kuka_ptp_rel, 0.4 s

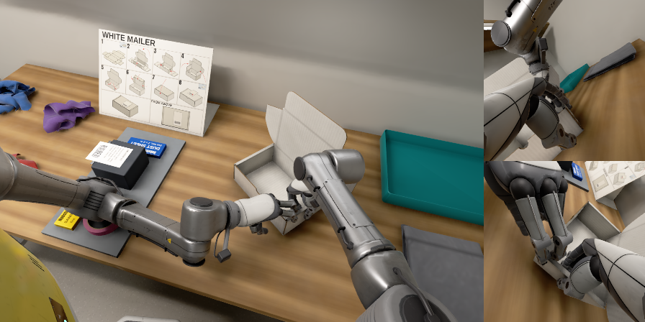R joints 68 32 -73 82 85 -65 -32, 659 -59 41, 1 -31 -95, -2 95 -31, 6, tips 17 41 132, 25 63 135, 8 62 134, -11 47 60. L joints 22 18 -59 110 -26 -61 59, 567 -44 70, 47 -17 -87, -81 30 -50, 66, tips 12 -10 134, 26 -91 135, 6 -95 136, -11 -43 71. Torso joints 763. Base. Camera 233 -254 754, 45 48 -76, 75 -66 3

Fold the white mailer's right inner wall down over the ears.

R: PTP_REL {A1 -1.04, A2 0.85, A3 1.34, A4 0.27, A5 1.06, A6 1.28, A7 -1.62}
R: GRIP(0.3)
R: SET_thumb({thumb_x -2.2, thumb_y -9.1, thumb_z 6.0})
R: SET_index({index_x 0.9, index_y 4.6, index_z 2.3})
R: SET_middle({middle_x 0.5, middle_y 5.1, middle_z 3.1})
L: PTP_REL {A1 0.61, A2 -0.21, A3 0.25, A4 1.04, A5 0.81, A6 -1.42, A7 -0.70}
L: GRIP(51.3)
L: SET_middle({middle_x -0.1, middle_y 2.9, middle_z -1.0})
